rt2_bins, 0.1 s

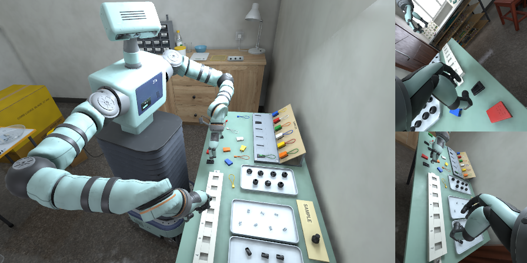R 503 -361 162, 1 0 -100, 50 87 1, 15, tips 14 20 91, 14 59 91, 5 36 62. L 413 -29 43, 1 -3 -100, -27 96 -3, 15, tips 14 -20 91, 14 -59 92, 6 -36 62. Base. Camera 659 -618 688, -37 69 -62, 90 42 -6

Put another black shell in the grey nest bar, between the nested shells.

0 128 128 128 128 128 128 207 128 128 128 128 128 128 128 128 128 126 127 123 128 128 129 207 128 128 128 128 128 128 128 128 128 128 128 128
